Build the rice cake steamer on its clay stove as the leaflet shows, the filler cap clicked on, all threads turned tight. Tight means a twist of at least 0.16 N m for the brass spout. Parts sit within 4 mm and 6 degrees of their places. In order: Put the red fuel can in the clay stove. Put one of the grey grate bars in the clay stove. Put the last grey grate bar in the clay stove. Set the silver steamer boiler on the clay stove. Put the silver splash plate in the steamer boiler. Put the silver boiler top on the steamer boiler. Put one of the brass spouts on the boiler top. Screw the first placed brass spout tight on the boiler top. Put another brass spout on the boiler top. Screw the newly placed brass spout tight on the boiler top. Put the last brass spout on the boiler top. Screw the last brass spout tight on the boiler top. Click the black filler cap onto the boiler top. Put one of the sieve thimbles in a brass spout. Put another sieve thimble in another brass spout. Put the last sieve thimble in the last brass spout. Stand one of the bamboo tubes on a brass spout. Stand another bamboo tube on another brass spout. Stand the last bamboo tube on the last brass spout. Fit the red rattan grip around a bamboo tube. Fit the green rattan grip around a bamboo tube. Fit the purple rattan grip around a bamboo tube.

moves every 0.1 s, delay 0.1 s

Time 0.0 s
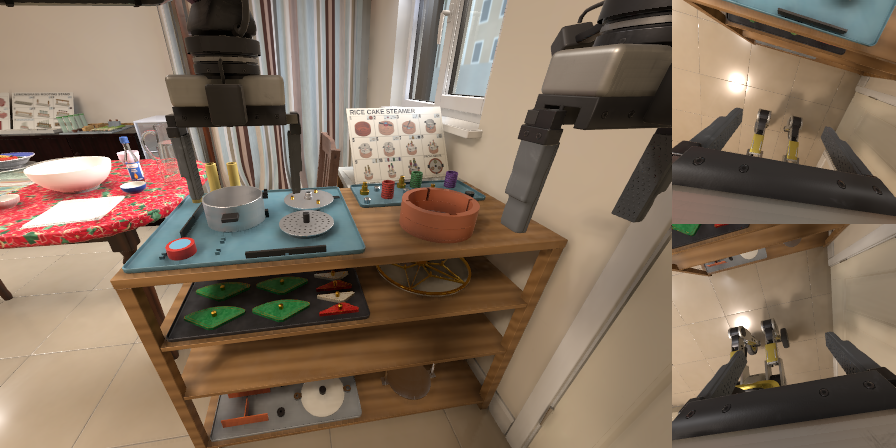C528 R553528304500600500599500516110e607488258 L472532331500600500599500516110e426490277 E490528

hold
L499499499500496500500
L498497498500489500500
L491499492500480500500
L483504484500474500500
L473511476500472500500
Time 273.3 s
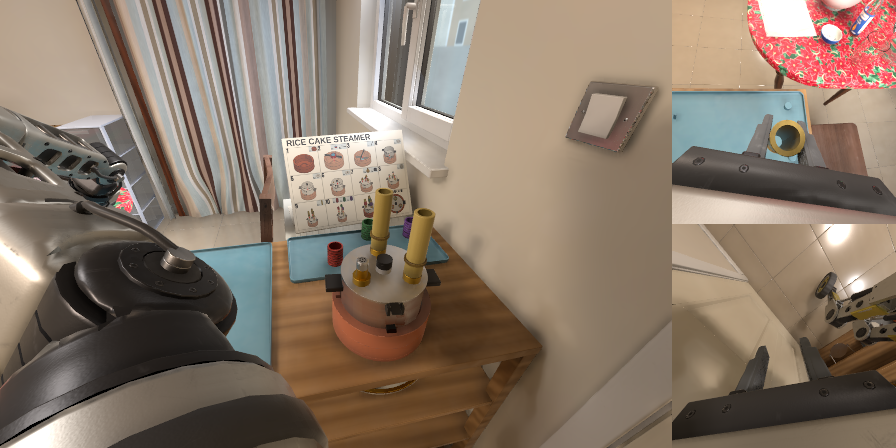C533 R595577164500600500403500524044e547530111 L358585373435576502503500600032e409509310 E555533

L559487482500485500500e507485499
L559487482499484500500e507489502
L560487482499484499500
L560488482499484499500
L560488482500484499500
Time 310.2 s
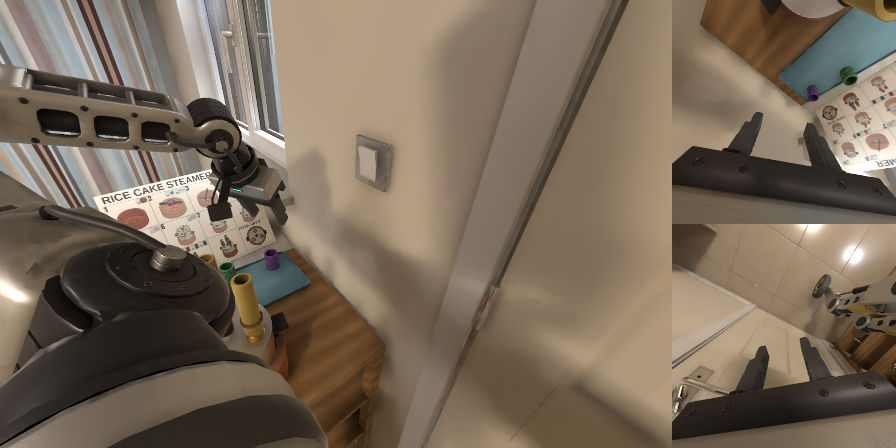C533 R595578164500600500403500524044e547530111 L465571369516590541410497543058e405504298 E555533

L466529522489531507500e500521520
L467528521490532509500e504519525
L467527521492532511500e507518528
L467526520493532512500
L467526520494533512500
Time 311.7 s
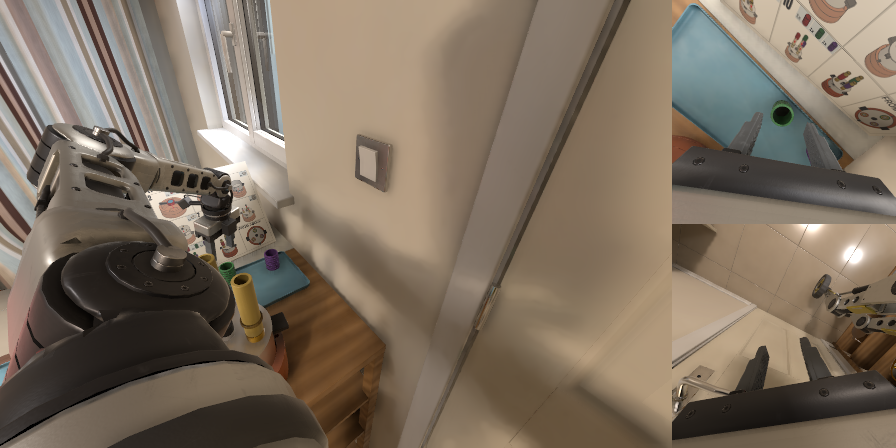C533 R595577164500600500403500524044e547530111 L420621399484598507539500592058e422531333 E555533

L500506500
hold
hold
L501511499
L501521498499500500500
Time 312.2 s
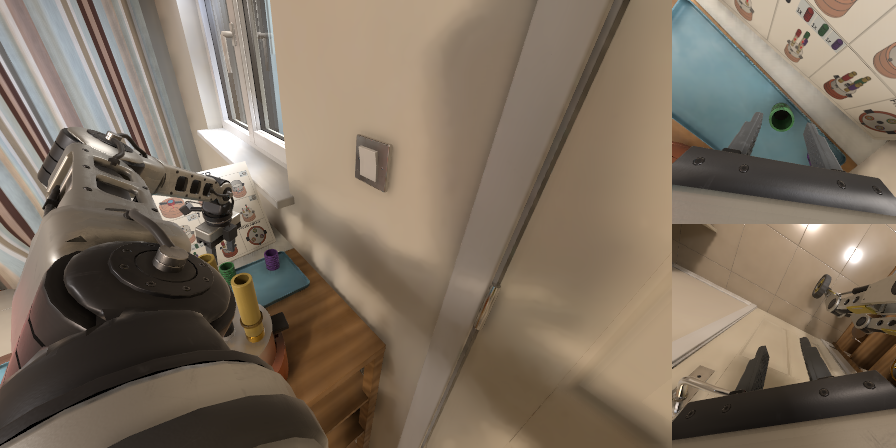C533 R595578164500600500403500524044e547530111 L420624399484598507539500592058e423532334 E555533

L501526499
L500525500
L500523500
L500519500
L500511500
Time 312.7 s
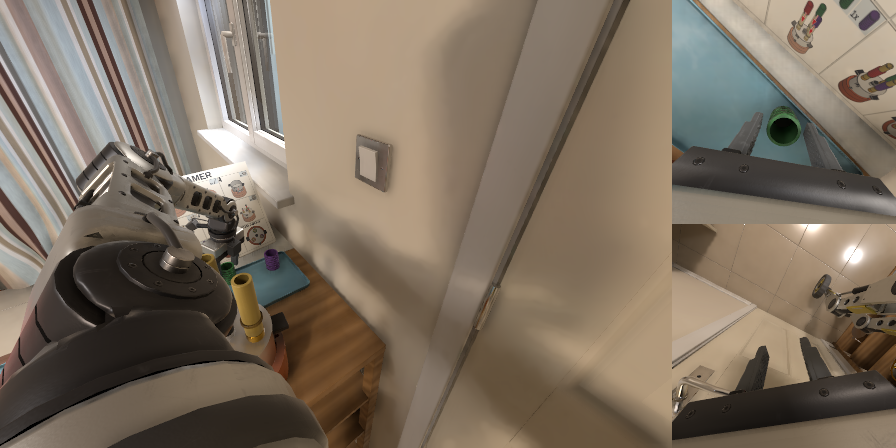C533 R595577164500600500403500524044e547530111 L420636399484599506539501592058e428538338 E555533

hold
hold
hold
L500500500500500500460
L500500500500500500460
L500500500500500500460
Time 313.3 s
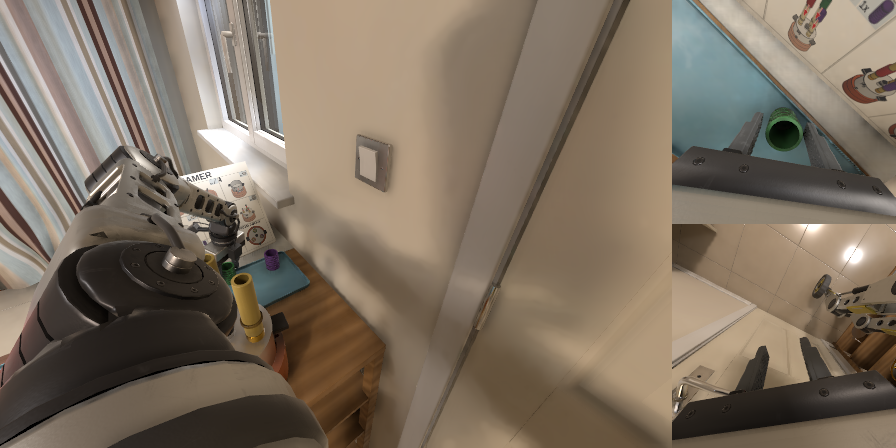C533 R595577164500600500403500524044e547530111 L421638399484598506539501592044e429539338 E555533

L500500500500500500490
L500500500500500500490
L500500500500500500490
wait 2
L500493500500499500500
L500479500500498500500
L500463500500492500500
L500450499500484500500
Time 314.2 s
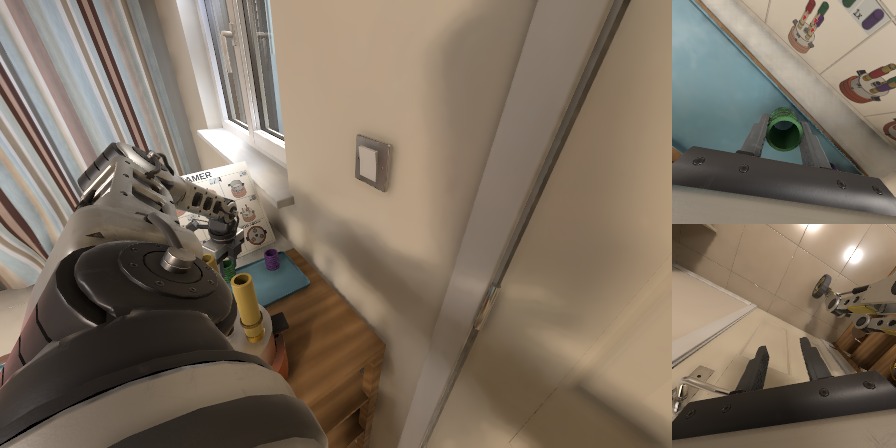C533 R595577164500600500403500524044e547530111 L421634399484598506538501593040e428537337 E555533

L501443495500478500500e479481481
L503441488500475500500
L507443479500474499500
L510447470499475500500
L513452462499477500500
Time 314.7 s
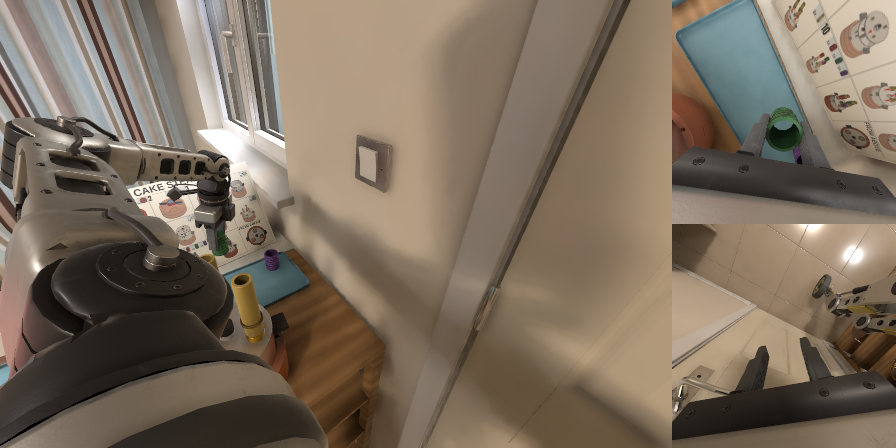C533 R595578164500600500403500524044e547530111 L422602392483599500495500600040e415524324 E555533

L515457457499478500500
L515459454499478499500e483481467
L516460453499478499500e486483468
L517461453499477499500e489483469
L518461452499477500500e491483469
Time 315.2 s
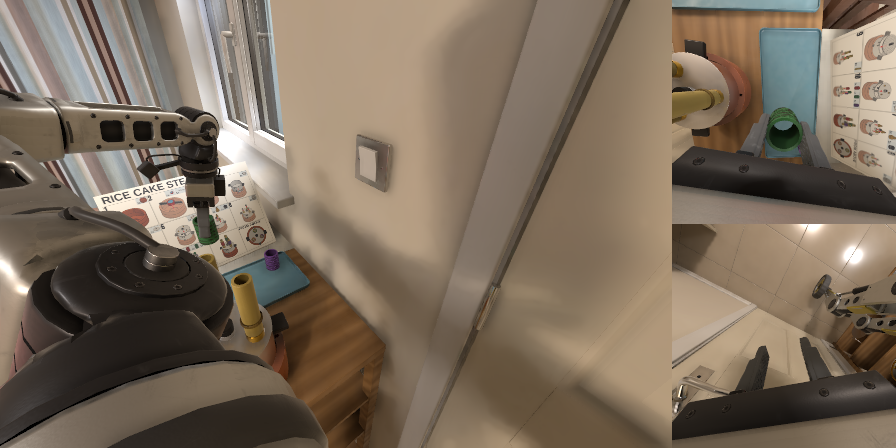C533 R595577164500600500403500524044e547530111 L430578369484599493456499590040e406512307 E555533

L518461452499477499500
L517462452499477499500
L517472453498477499500
L516489456498478499500
L513506467499483499500
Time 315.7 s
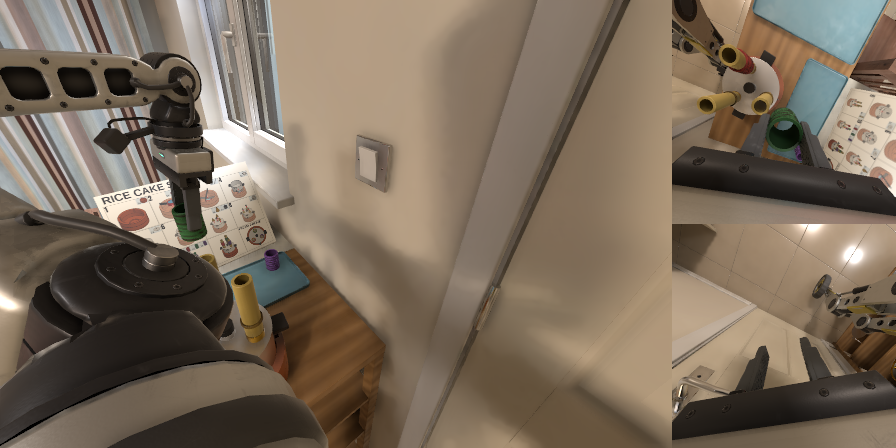C533 R595578164500600500403500524044e547530111 L437561346488599488425499566040e404506293 E555533

L507517483
L503517494
L501509499
hold
hold
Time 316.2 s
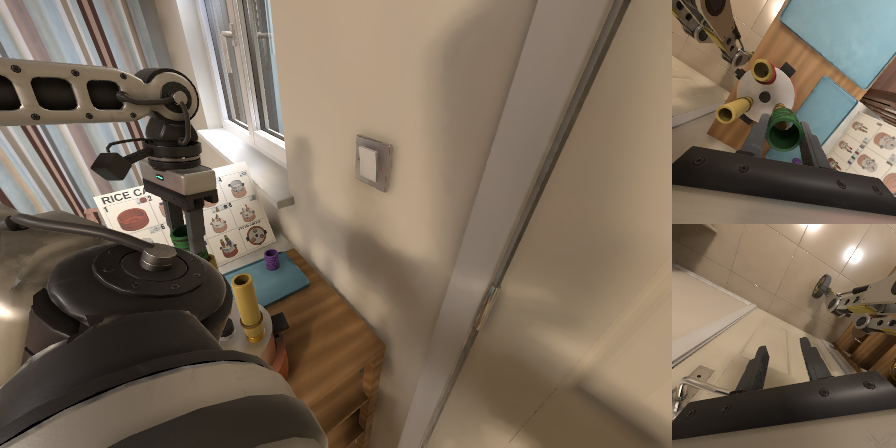C533 R595578164500600500403500524044e547530111 L441566337491599486416500555040e403505288 E555533

hold
L501500501
L502501502
L503501504499500500500
L503501504
L503502504
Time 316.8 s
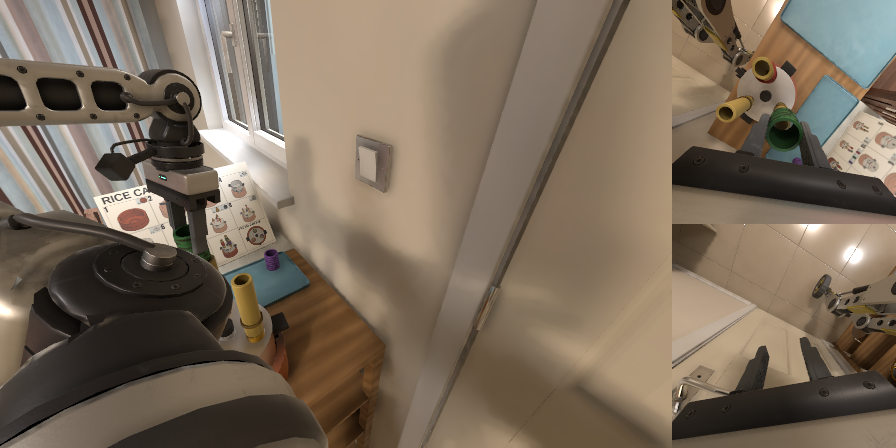C533 R595578164500600500403500524044e547530111 L442566338491598485416501555040e403505290 E555533

L503502504
L503502503
L502503502
L501504501
L500505501
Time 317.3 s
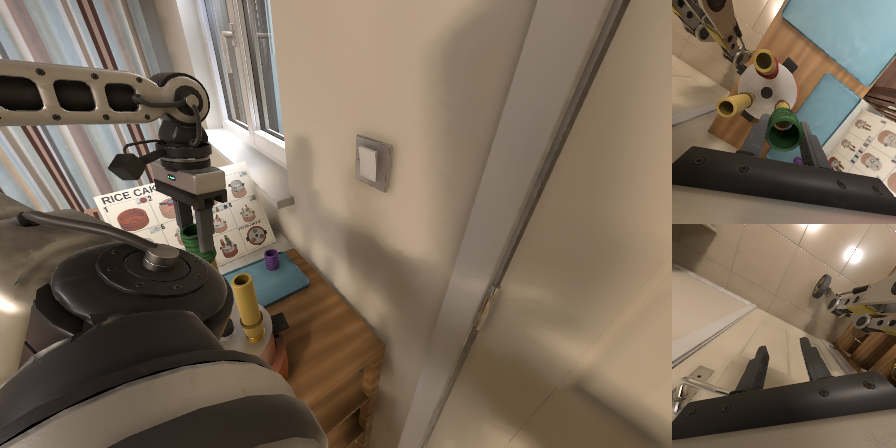C533 R595578164500600500403500524044e547530111 L443568340491598485416501555040e403505292 E555533

L500505500
L500505500
L500505500
L500505500
L500505500
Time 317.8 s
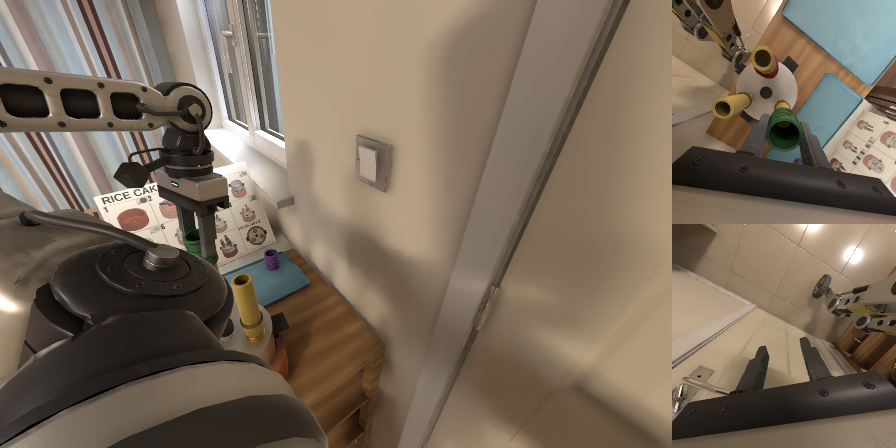C533 R595578164500600500403500524044e547530111 L443570340491598485416501555040e403506293 E555533

L500505500
L500504500
hold
hold
hold
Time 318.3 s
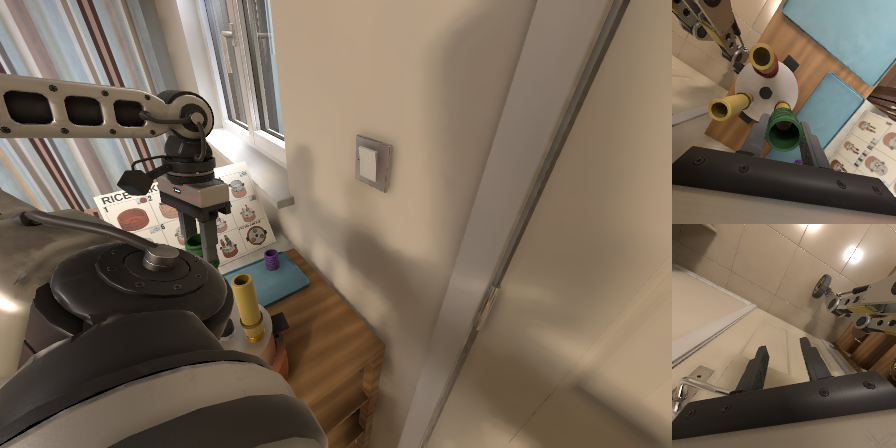C533 R595578164500600500403500524044e547530111 L443572340491598485416501555040e403506293 E555533

L500509500
L500519500e499507505
L500523500
L500523500500500500500
L500523499
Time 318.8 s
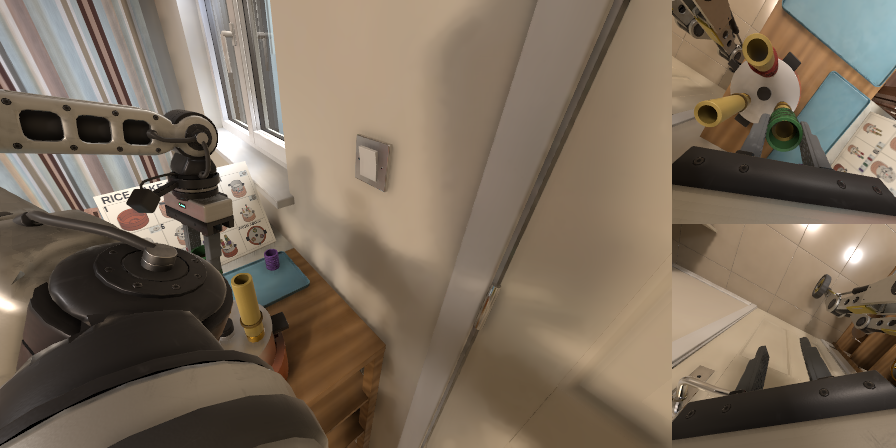C533 R595577164500600500403500524044e547530111 L443580340491598485416501555040e403508295 E555533

L500523500
L500520500
L499515500
L500510500
L500507500
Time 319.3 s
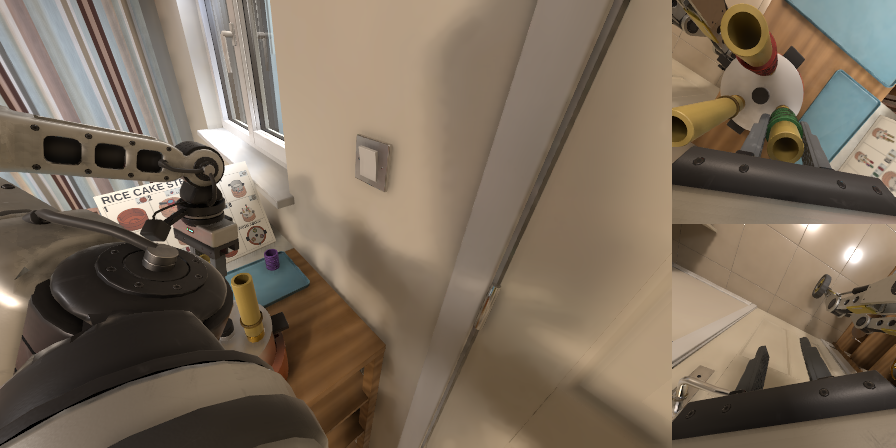C533 R595577164500600500403500524044e547530111 L443590340491598484416501554040e403509298 E555533

L500504500
hold
hold
L500501500499500500518
hold
hold
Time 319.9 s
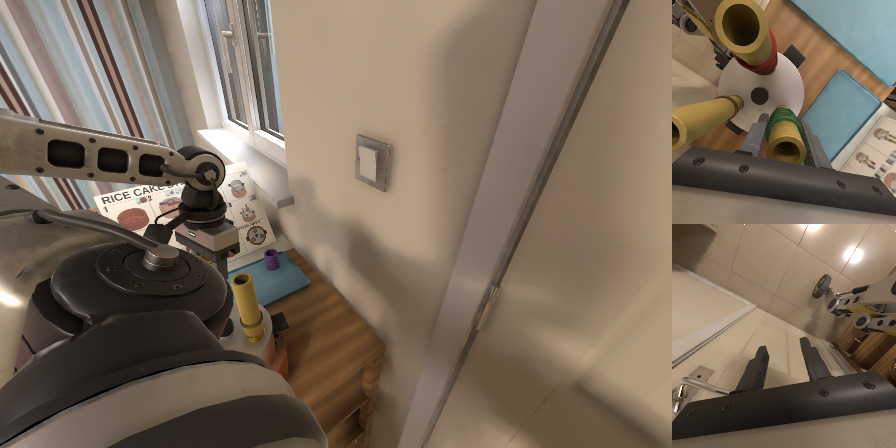C533 R595577164500600500403500524044e547530111 L443591340491598484416501554057e404509299 E555533

hold
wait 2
L500493500
L500480500
L500470500e498497490
L500465500e498497489
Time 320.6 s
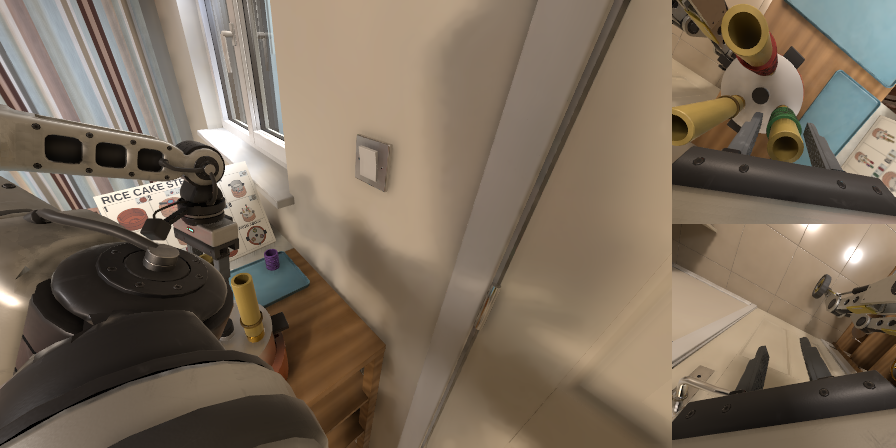C533 R595577164500600500403500524044e547530111 L443588340491598484416501554058e404509298 E555533

L500462501500503500500e499495490
L500459501499510501500e500493493
L499462504499519501500e502496500
L500472510498526501500e502500508
L501490521498531501500e504505521
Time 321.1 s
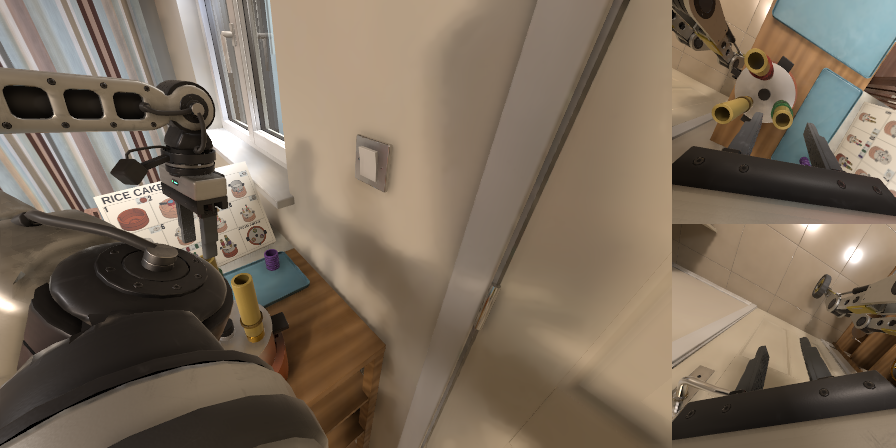C533 R595578164500600500403500524044e547530111 L443566341487598486428501570058e404506295 E555533

L502510535499532502500e507510533
L503526545499530502500
L503534548499528502500
L504538549500529502500
L504539549501530502500
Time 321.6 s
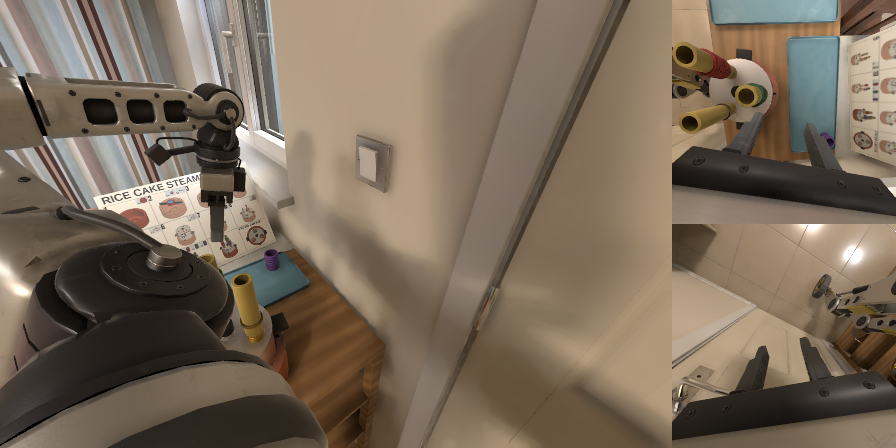C533 R595578164500600500403500524044e547530111 L444573359479597492471502596058e408512310 E555533

L504539549501530501500
L504539550501530501500
L504539550501531502500
L505539550501531502500
L505539550502530501500
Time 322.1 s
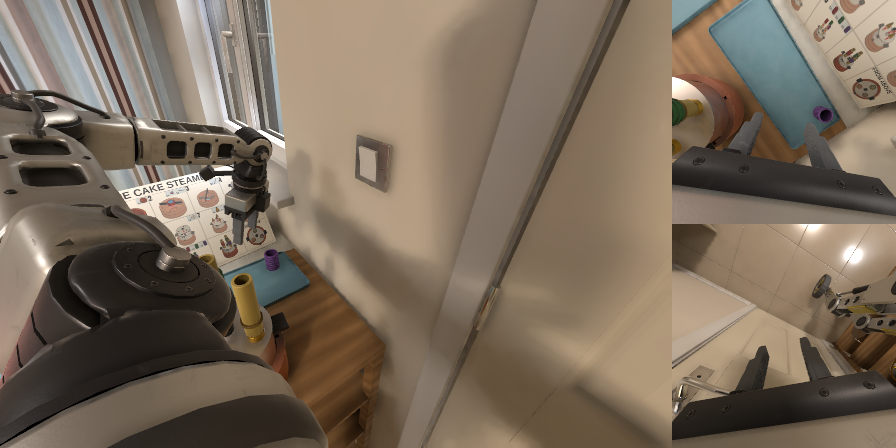C533 R595578164500600500403500524044e547530111 L446594385475597505526502597058e417522327 E555533

L505539549502528501500
L505539547502527501500
L505540543502527501500
L504536533502522501500
L502528520502514501500
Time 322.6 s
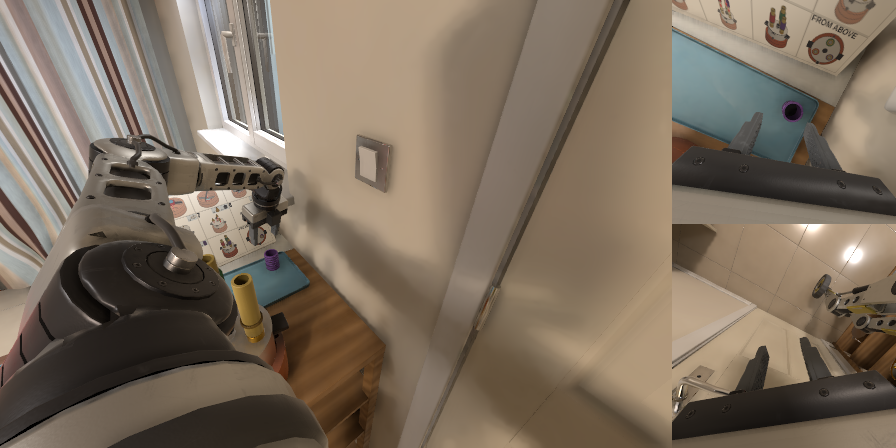C533 R595578164500600500403500524044e547530111 L450617412481596519573501568058e433540341 E555533

L500517510502507500500
L500507504502503500500
hold
hold
hold
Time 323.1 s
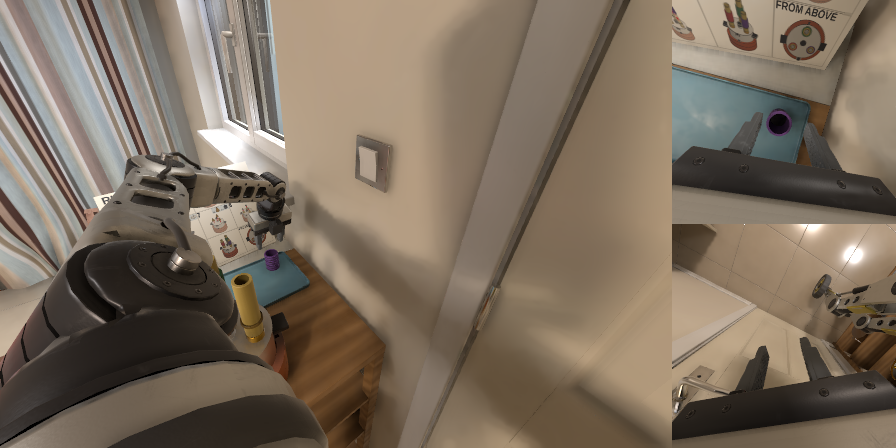C533 R595578164500600500403500524044e547530111 L450623416482596523580500560058e435542342 E555533

L499510497
L498520496
L499525497
L500524499
L500522499
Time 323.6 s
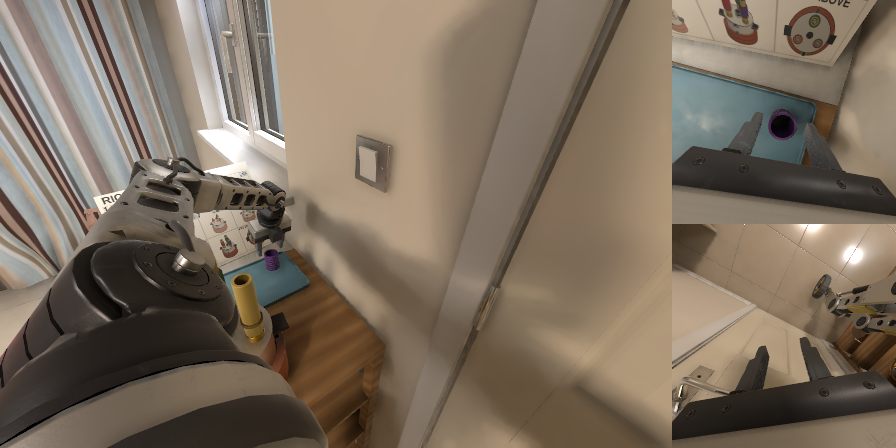C533 R595578164500600500403500524044e547530111 L450630415482596523580500560058e437545342 E555533

L500519500
L500511500
hold
hold
L500500500
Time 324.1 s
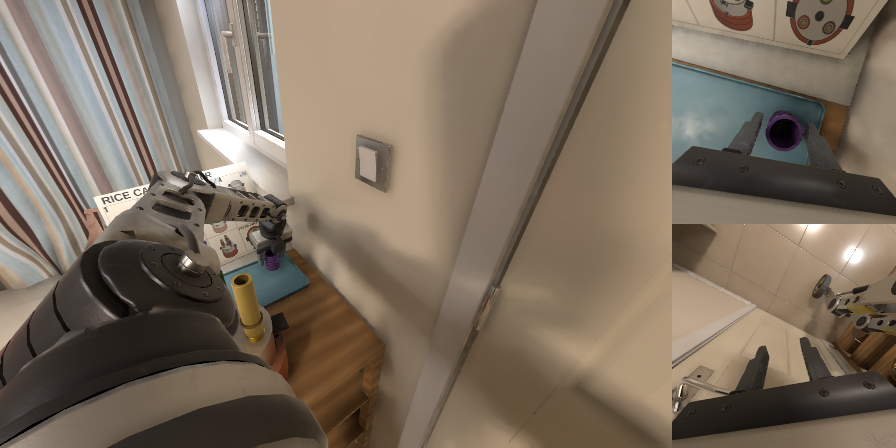C533 R595578164500600500403500524044e547530111 L450637415482596523580500560058e440549343 E555533

L500500500500500500460
L500500500500500500460
L500500500500500500460
L500500500500500500490
L500500500500500500490
L500500500500500500490
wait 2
L500498500
L500487500500498500500
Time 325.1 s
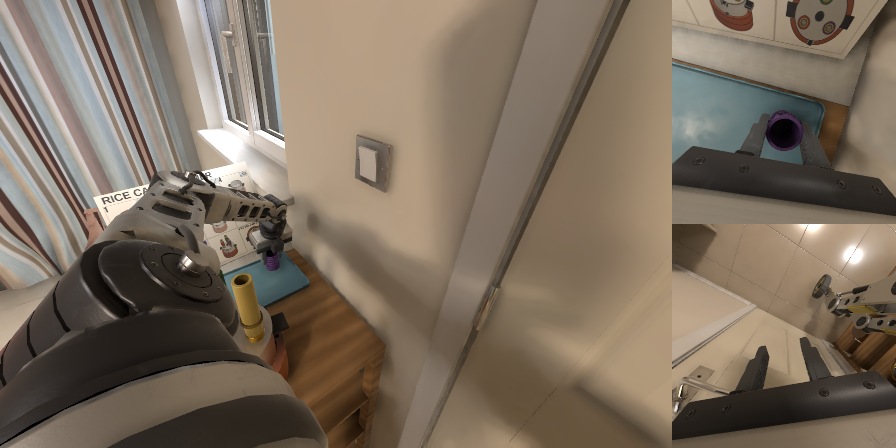C533 R595578164500600500403500524044e547530111 L450637415482596523580500560041e440549343 E555533

L500474500500494500500
L499464497500485500500
L500459492500476500500
L502457480500471500500
L503457468500470500500
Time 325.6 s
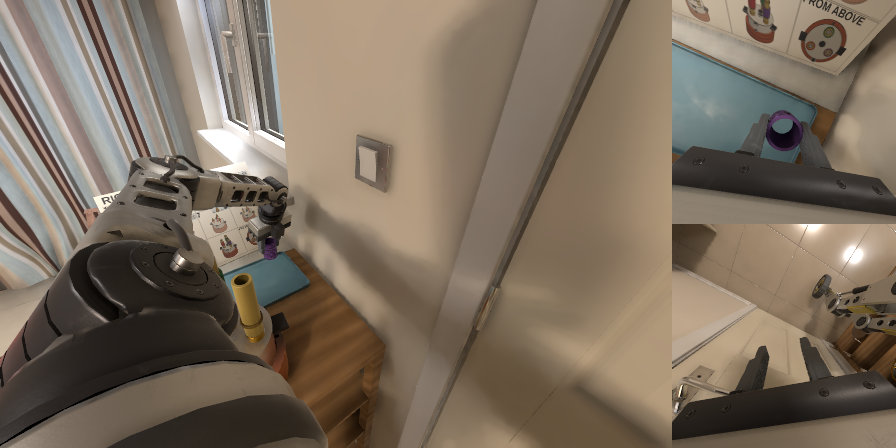C533 R595578164500600500403500524044e547530111 L450621412477596518561500579041e434540341 E555533

L504459459499473500500
L505461454499476500500
L506463451499475500500e478481483
L506463450499472500500
L506464450499470500500
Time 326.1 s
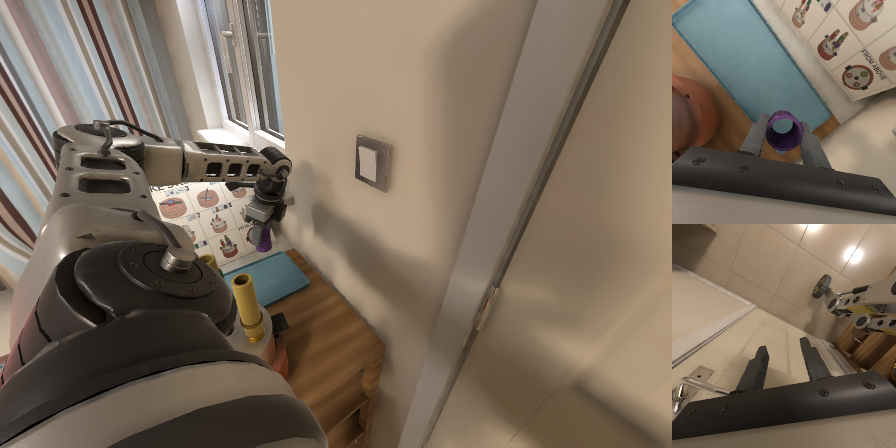C533 R595578164500600500403500524044e547530111 L452601392471595507521500598041e424530334 E555533

L507465450499470500500
L508464450499471500500
L508464450499471500500
L507464450499471499500e488482480
L507464451499471499500e490470476
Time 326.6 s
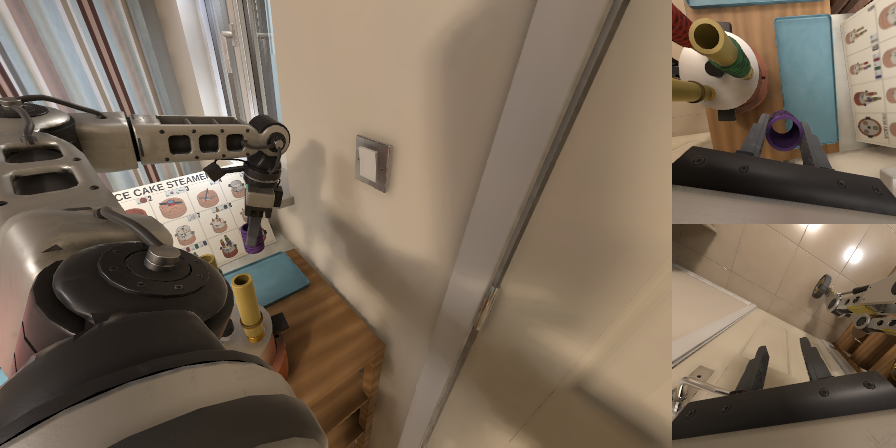C533 R595578164500600500403500524044e547530111 L455580363472596490463499593041e413520322 E555533

L508464450499471500500e494462473
L510464450499470500500e493473474
L510466451499470499500
L509471453499471499500
L508488458498474499500
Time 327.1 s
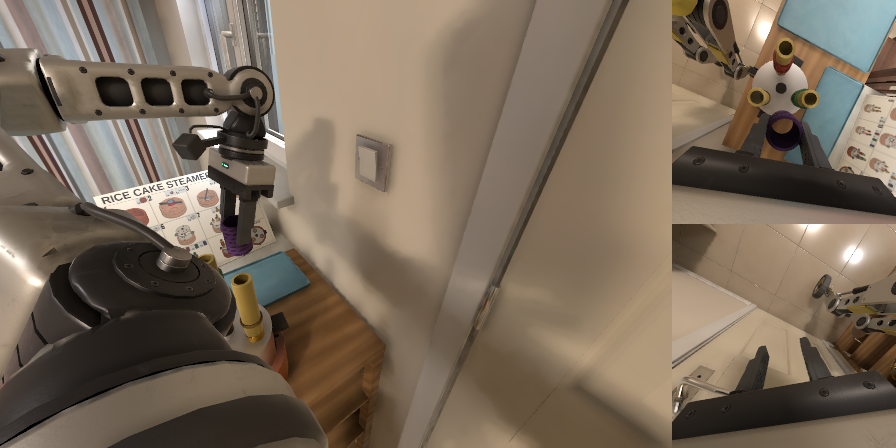C533 R595577164500600500403500524044e547530111 L459561336482596478420499560041e409506307 E555533

L507505466499480499500
L505516480499488499500
L502518492
L501512499
hold
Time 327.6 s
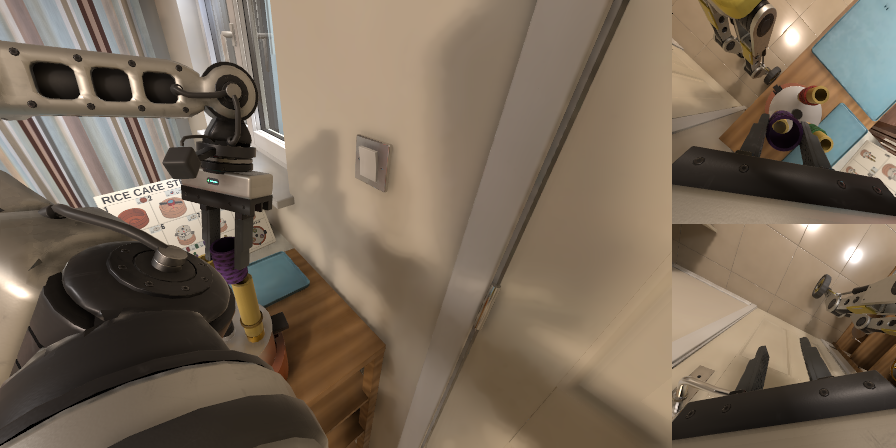C533 R595577164500600500403500524044e547530111 L461564324488595472408500538041e407504301 E555533

hold
L500500500
hold
L501501502
L501502504
L502502505
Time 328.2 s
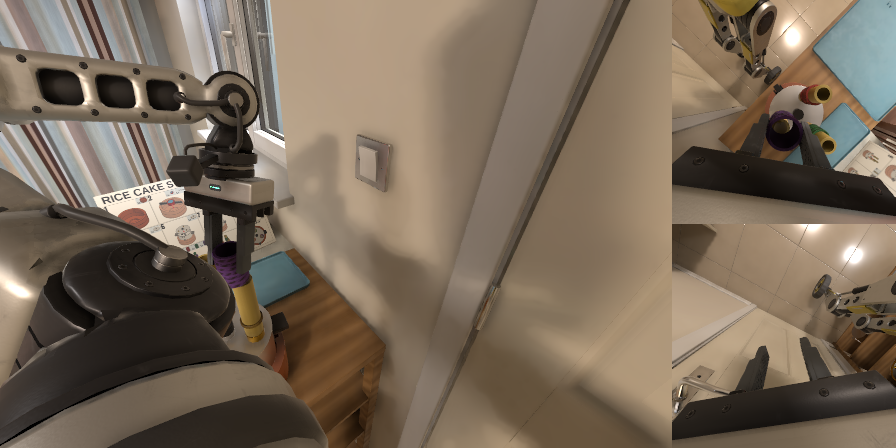C533 R595577164500600500403500524044e547530111 L461565325489595473408500539041e407505301 E555533

L502502505
L502503504
L501504503
L501504502
L500505501
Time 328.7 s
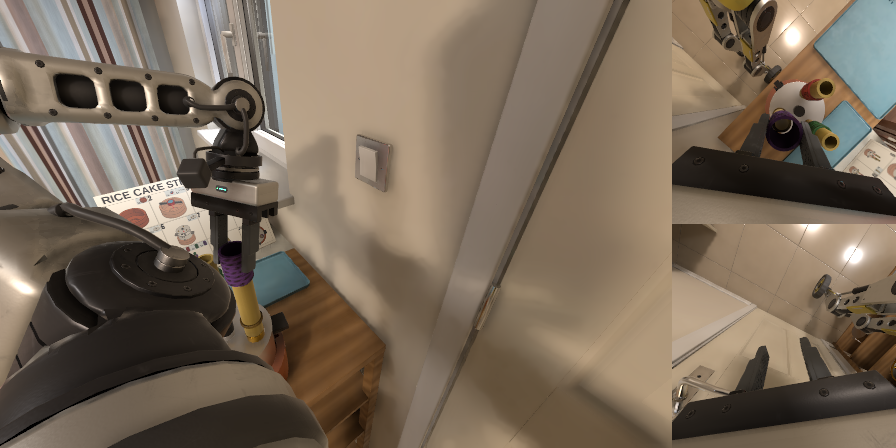C533 R595577164500600500403500524044e547530111 L462567327489595473408500539041e408505304 E555533

L500506500
L500506500
L500505500
L500505500
L500505500
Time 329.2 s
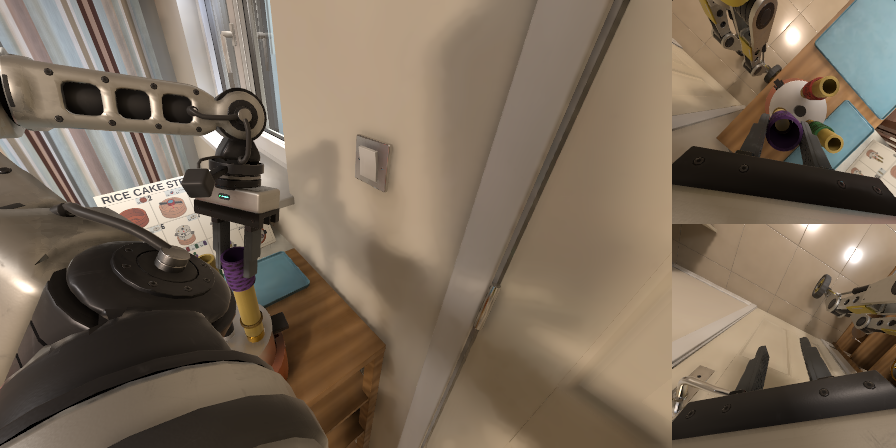C533 R595577164500600500403500524044e547530111 L462570327489595473408500539041e408505305 E555533

L500505500
L500503500
L500501500
hold
hold
L500509500
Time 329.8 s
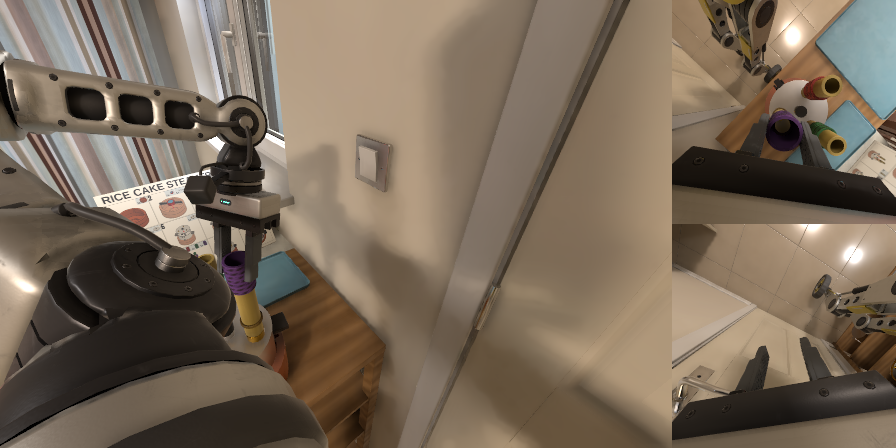C533 R595577164500600500403500524044e547530111 L462572327489595473408500539041e408506305 E555533

L500519500500500501500
L500524499
L500523500
L499523500
L499523500e501507508
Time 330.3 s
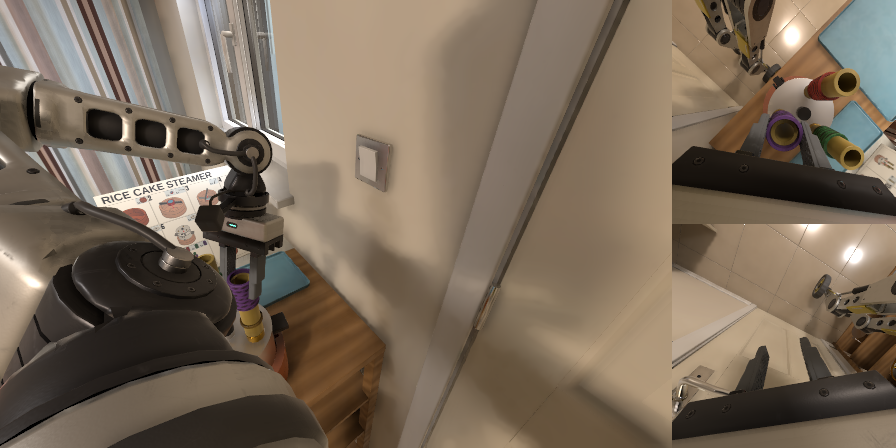C533 R595577164500600500403500524044e547530111 L462583327488595472408499539041e409507309 E555533

L500520500
L500515500
L500511500
L500507500
hold
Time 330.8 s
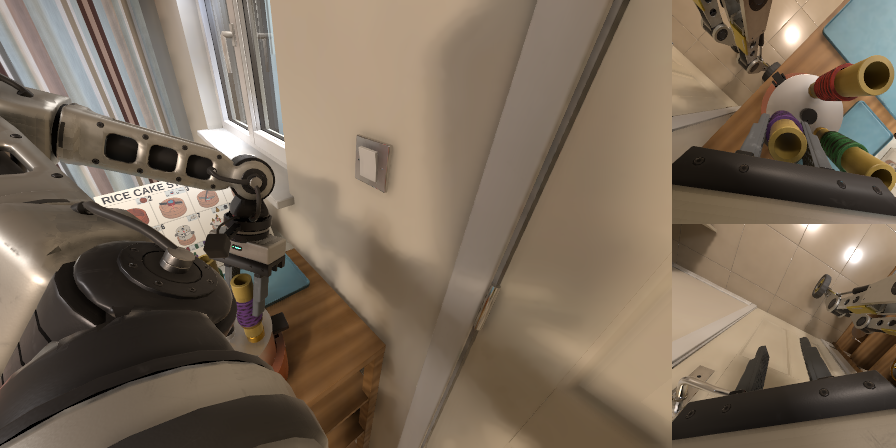C533 R595578164500600500403500524044e547530111 L462591327488595472408499539041e410509312 E555533

L500501500
hold
hold
hold
L500500500
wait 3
L500500500500500500517
hold
hold
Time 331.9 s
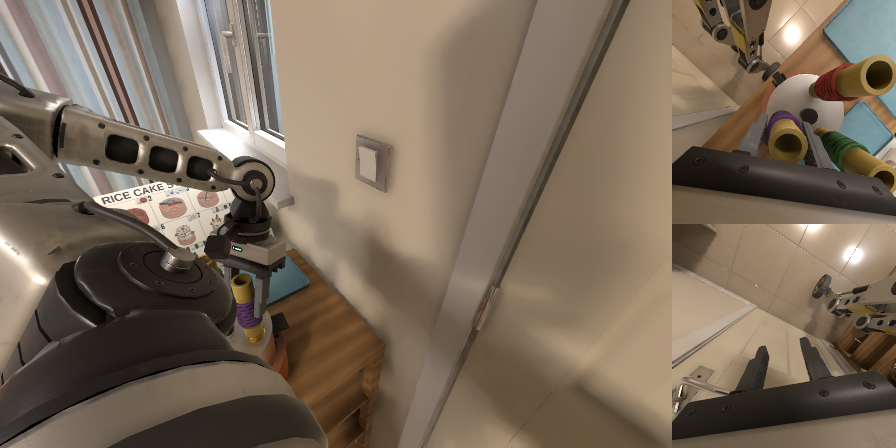C533 R595578164500600500403500524044e547530111 L462591327488595473408499539058e410509312 E555533

hold
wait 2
L500495500
L500483500
L499471500
L500464500
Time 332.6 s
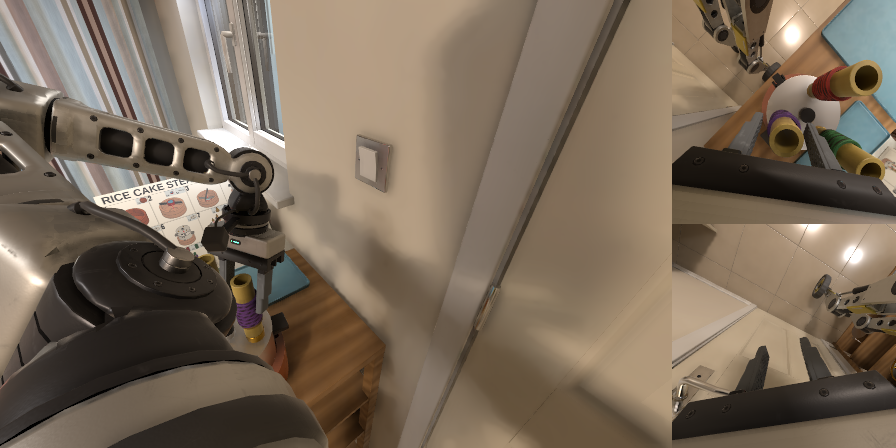C533 R595578164500600500403500524044e547530111 L462586327488595473408499539058e410508311 E555533

L498463504500497500500
L495468514499490500500
L489475528499485500500
L483483544500485500500e503502508
L478488555500486500500e506506517
